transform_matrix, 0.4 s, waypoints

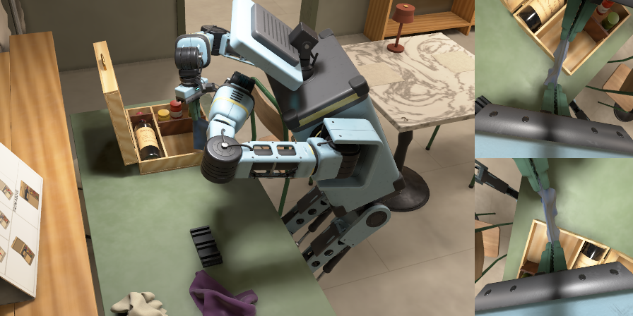R 423 -154 206, -10 11 -99, 75 66 -1, 3. L 353 -69 208, 25 -29 -92, -75 -66 0, 3. Base. Camera 546 1307 1192, -14 -77 -62, -99 16 3
right matrix: -0.652 0.751 -0.103 0.423 0.743 0.660 0.108 -0.154 0.149 -0.006 -0.989 0.206; gripper: 0.003
left matrix: 0.613 -0.749 0.252 0.353 -0.692 -0.663 -0.286 -0.069 0.381 0.001 -0.924 0.208; gripper: 0.003
base: 0.000 0.000 0.000

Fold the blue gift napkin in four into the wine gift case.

right matrix: -0.468 0.880 -0.075 0.371 0.873 0.474 0.115 -0.222 0.137 -0.012 -0.991 0.206
left matrix: 0.433 -0.884 0.178 0.323 -0.817 -0.468 -0.337 -0.121 0.381 0.000 -0.925 0.208; gripper: 0.002
